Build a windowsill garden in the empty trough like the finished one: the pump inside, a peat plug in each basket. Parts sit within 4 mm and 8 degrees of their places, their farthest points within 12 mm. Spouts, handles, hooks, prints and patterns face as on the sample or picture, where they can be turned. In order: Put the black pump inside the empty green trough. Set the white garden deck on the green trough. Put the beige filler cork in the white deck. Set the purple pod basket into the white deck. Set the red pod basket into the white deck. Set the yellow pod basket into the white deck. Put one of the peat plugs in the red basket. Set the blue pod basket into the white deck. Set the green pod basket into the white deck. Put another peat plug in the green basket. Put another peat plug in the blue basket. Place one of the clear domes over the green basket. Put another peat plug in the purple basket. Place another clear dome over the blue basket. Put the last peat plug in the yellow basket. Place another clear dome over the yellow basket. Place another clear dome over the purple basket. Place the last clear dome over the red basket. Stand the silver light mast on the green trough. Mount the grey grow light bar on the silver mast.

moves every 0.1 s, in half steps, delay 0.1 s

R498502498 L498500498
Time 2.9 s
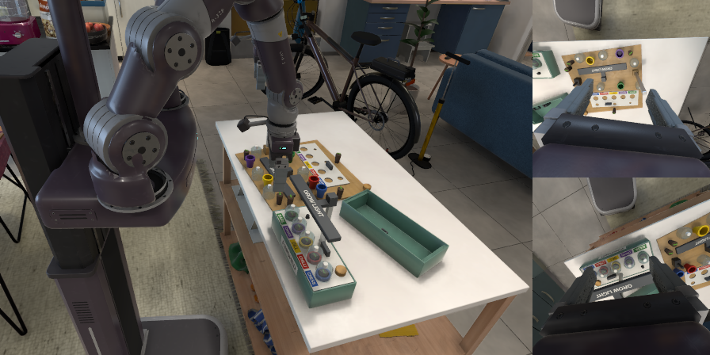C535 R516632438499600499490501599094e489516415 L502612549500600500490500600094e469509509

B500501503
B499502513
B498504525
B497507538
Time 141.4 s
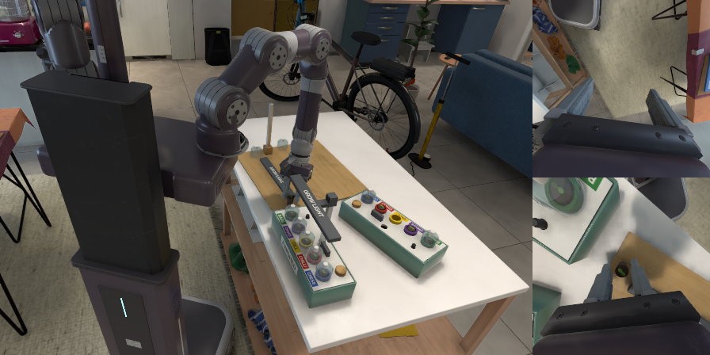C535 R533688487489597477409500542034e534564495 L337627551500600500402500521094e365527505

hold
hold
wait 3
R500494498
R500480498
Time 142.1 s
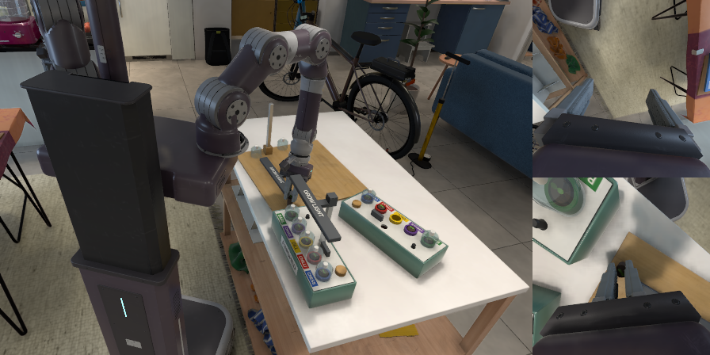C535 R533688487489597477409500542017e534564495 L337627551500600500402500521094e365527505

R506456498500498500500
R512430495500494500500
R531418486500488500500
R553420477500486500500
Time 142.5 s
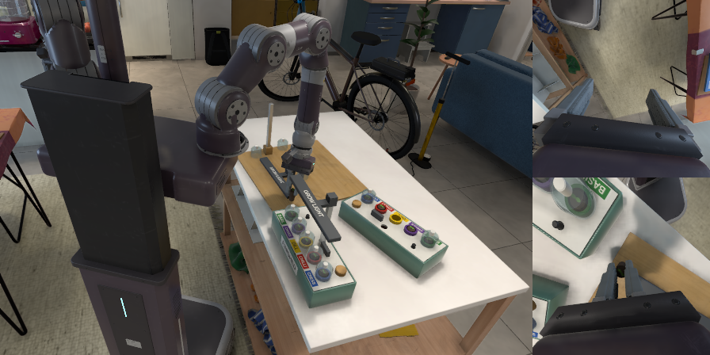C535 R535677486490597477408500540017e532551491 L337627551500600500402500521094e365527505

R578434470500484500500
R598452465500482500500
R612466460498480500500
R616480458498478500500
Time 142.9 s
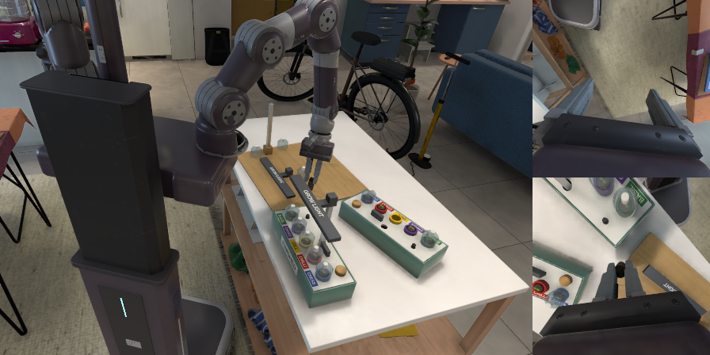C535 R552664480493597477404500528017e536544479 L337627551500600500402500521094e365527505

R616490458498478500500
R616496458498478500500
R618500458498478498500
R618504456500478498500
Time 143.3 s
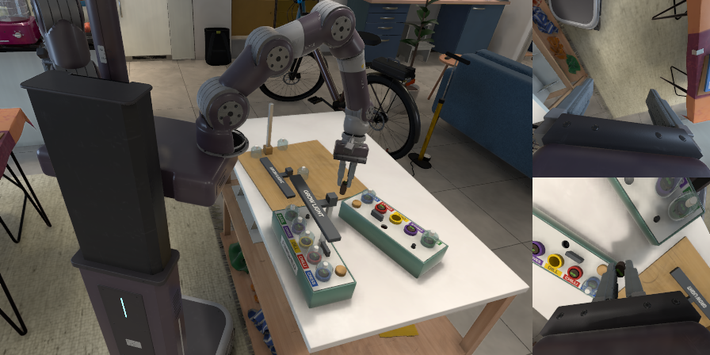C535 R577661472495597476401498513017e545549471 L337627551500600500402500521094e365527505

R620506456500478498500
R618508458500480498500
R608512461500484498500
R592516465498488496500
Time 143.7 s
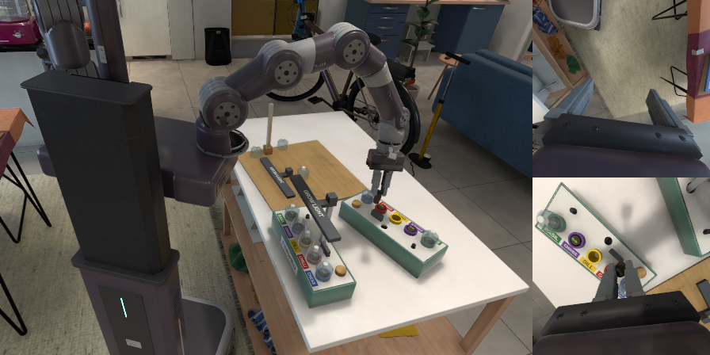C535 R602662463499597476400498498017e554562465 L337627551500600500402500521094e365527505

R563522475498492496500
R531530488
R508526494500498498500
R500514498
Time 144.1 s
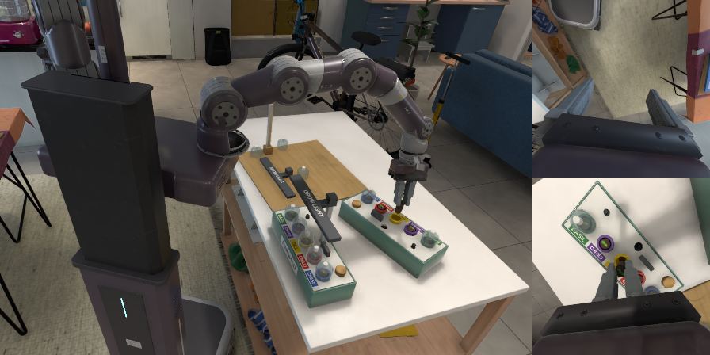C535 R613667459500597475400499493017e558572463 L337627551500600500402500521094e365527505

hold
hold
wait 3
R496500500
hold
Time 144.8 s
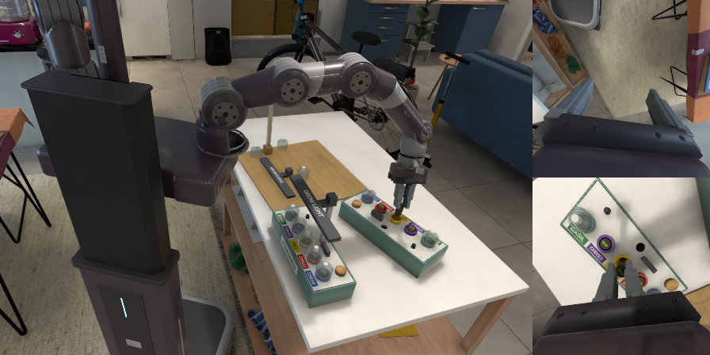C535 R613668459501597475400499493017e558572463 L337627551500600500402500521094e365527505

hold
hold
R498512498
R496524500
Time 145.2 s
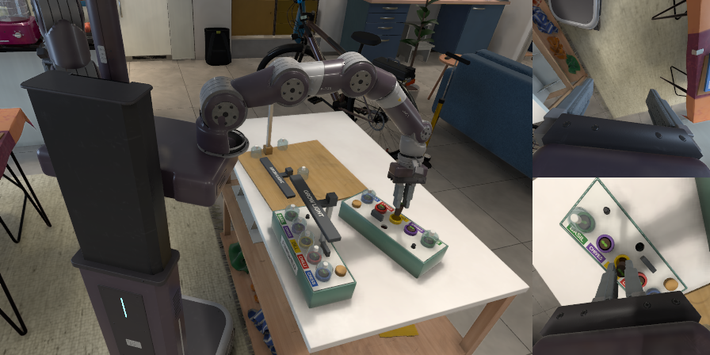C535 R612670459501597475400499493017e558572463 L337627551500600500402500521094e365527505

R496540500
R500548500
R500540498
R500522498
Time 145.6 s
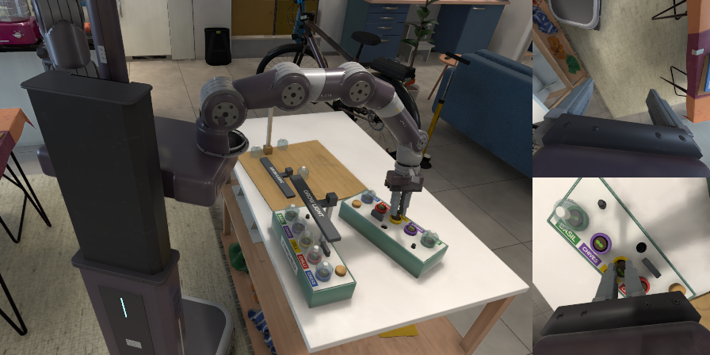C535 R613678460501597475400499493017e559579463 L337627551500600500402500521094e365527505

R498508498
hold
hold
hold
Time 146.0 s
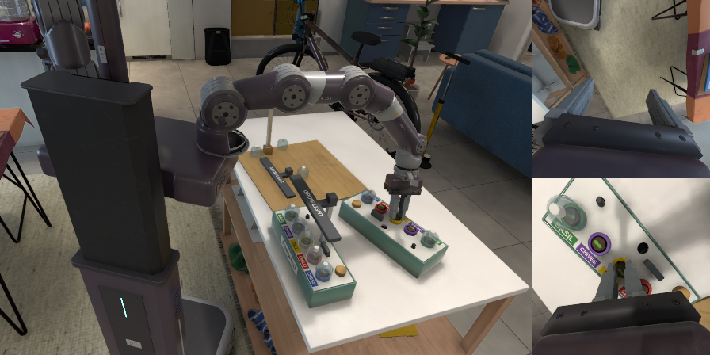C535 R612678459501597475400499493017e559580463 L337627551500600500402500521094e365527505

R498502500500500500517
hold
hold
R500500498
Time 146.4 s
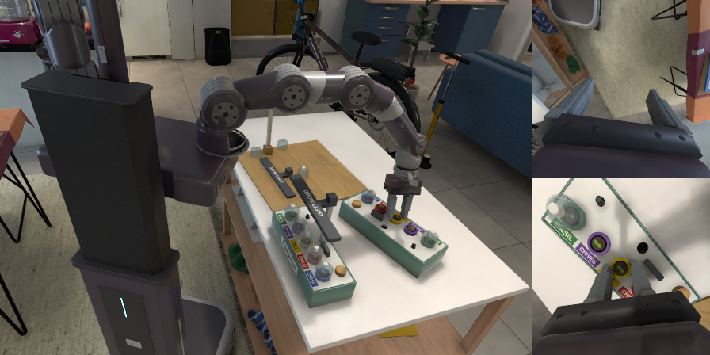C535 R612679460501597475400499493034e559580464 L337627551500600500402500521094e365527505

R500498498
R498484498
R492468500
R468466506
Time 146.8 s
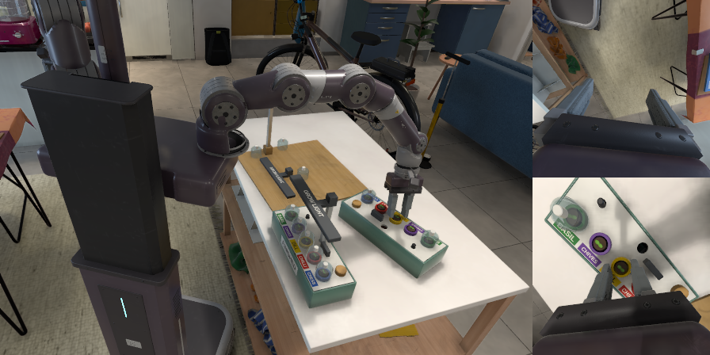C535 R611674460501597475400499493034e558577463 L337627551500600500402500521094e365527505

R437472515
R407480523
R384488534
R372494542
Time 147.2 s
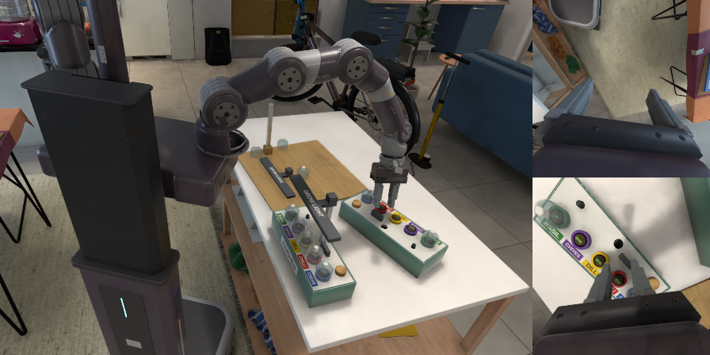C535 R591670466502597475400500493034e552561468 L337627551500600500402500521094e365527505

R371498548
R375500552
R379502558
R381502564
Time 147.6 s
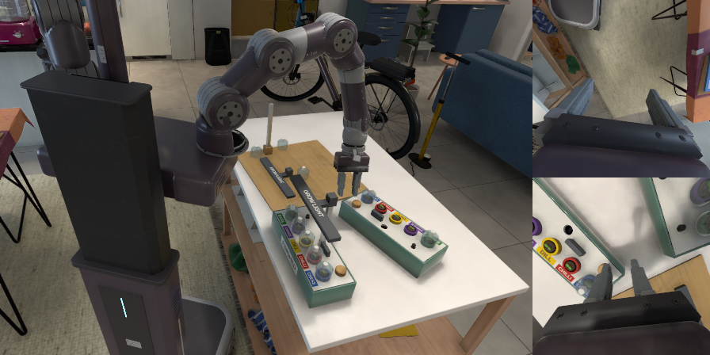C535 R569670476502597475400500493034e541552478 L337627551500600500402500521094e365527505

R384502570502500502500
R388504576
R392504581e440486571 Le502500498
R399504587504504502500
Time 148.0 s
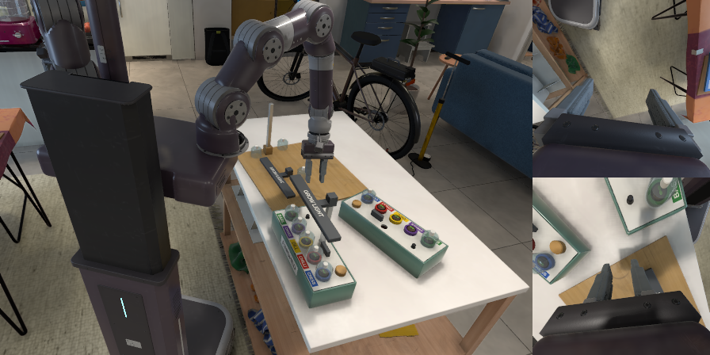C535 R545669492503597475400501492034e528548492 L337627551500600500402500521094e365527505

R403504593506510502500
R409504599512520503500
R415504606520532503500
R420504612524540499500
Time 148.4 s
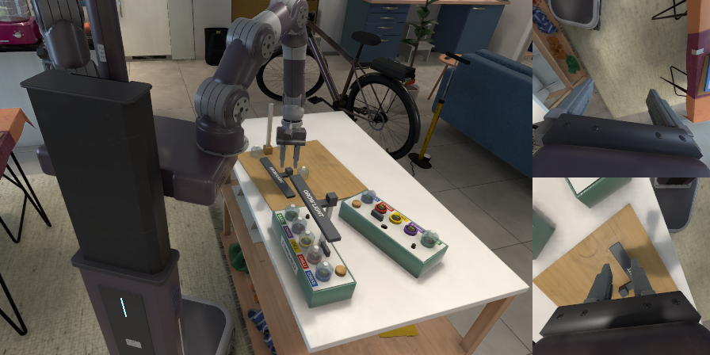C535 R524670516499599484401501510034e515548504 L337627551500600500402500521094e365527505

R428504618526544497500
R434504623528546495500
R442506625528546493500
R447508627524546493500
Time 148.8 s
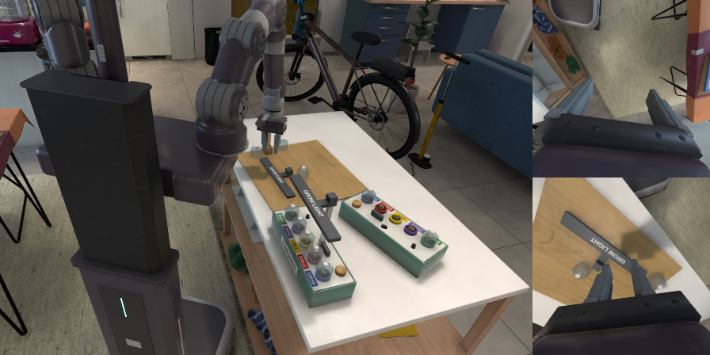C535 R512670539502600500408502538034e502550512 L336627551500600500402500521094e365527505

R454512626522544491500
R462518612518534491500
R471526593516526493500
R483534555510516497500
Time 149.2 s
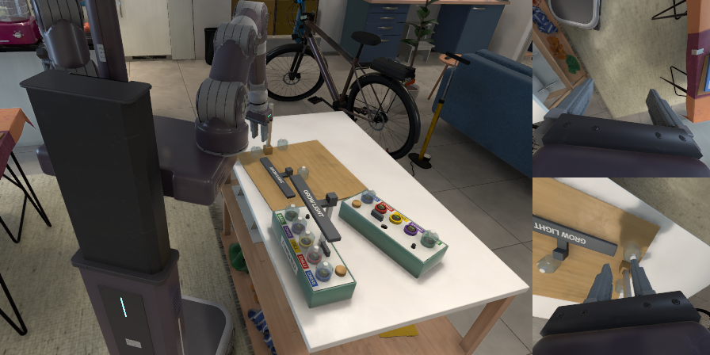C535 R504675564511599511422502562034e492559519 L336627551500600500402500521094e365527505

R495534522
R500522504
hold
hold
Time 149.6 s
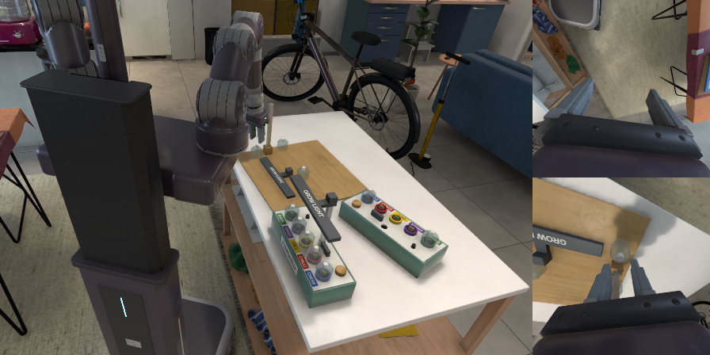C535 R503678565511599512422501563034e491564521 L336627551500600500402500521094e365527505

hold
hold
hold
R504502498
R504504498
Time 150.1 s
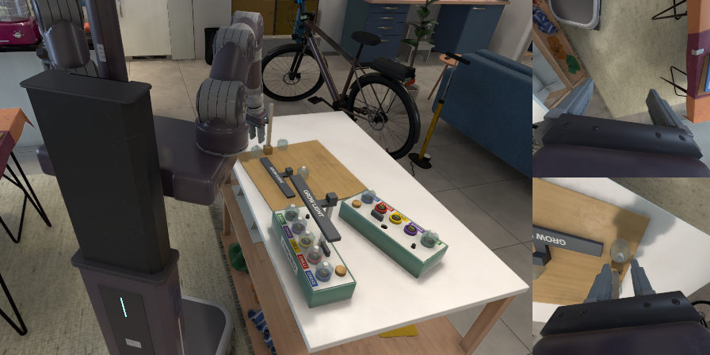C535 R503678566511599512422501563034e491564521 L336627551500600500402500521094e365527505

hold
hold
hold
R502514498500500500494
R502528498
